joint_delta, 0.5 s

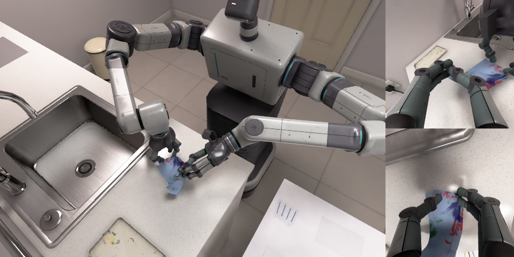R joints 127 21 -107 80 -67 87 66, 590 -30 31, -5 -1 -100, -98 20 4, 28, tips 0 -23 145, 12 22 146, -12 22 147. L joints 133 59 -107 126 -133 37 -54, 629 86 109, 80 -49 -36, -60 -66 -45, 0, tips 0 2 145, 12 -2 147, -12 -6 147. Torso joints 138. Camera 870 324 760, -47 -38 -80, -59 81 -4

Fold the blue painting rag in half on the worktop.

R497502496509494486530500t500501500i500500500m500500500 Lt500489494i500510495m500510496
